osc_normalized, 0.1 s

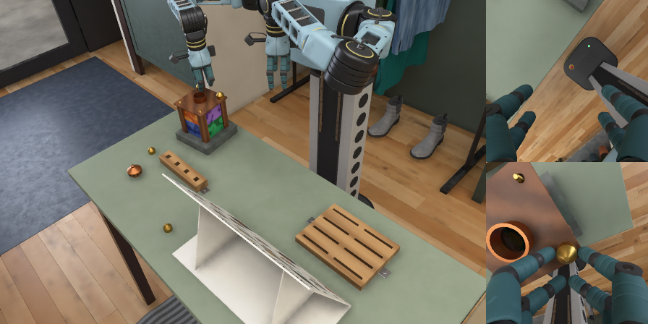R 348 -206 166, -1 1 -100, -39 -92 0, 26, tips 19 -21 131, 19 21 131, -19 9 127, -19 -9 127. L 252 52 251, 0 0 -100, -78 -63 0, 79, tips 19 48 131, 19 -48 131, -19 -48 131, -19 48 131. Base. Camera 988 817 895, -44 -59 -67, -75 66 -10

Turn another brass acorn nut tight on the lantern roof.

[0.008, -0.025, 0.000, 0.000, 0.000, 0.355, 0.51, 0.000, 0.000, 0.000, 0.000, 0.000, 0.000, 0.000, 0.022, 0.009, 0.000, -0.022, 0.009, 0.000, 0.000, 0.000, 0.000, 0.000, 0.000, -0.43, 0.000, 0.000, 0.000, 0.000, 0.000, 0.000, 0.000, 0.000, 0.000, 0.000, 0.000, 0.000, 0.000, 0.000, 0.000]
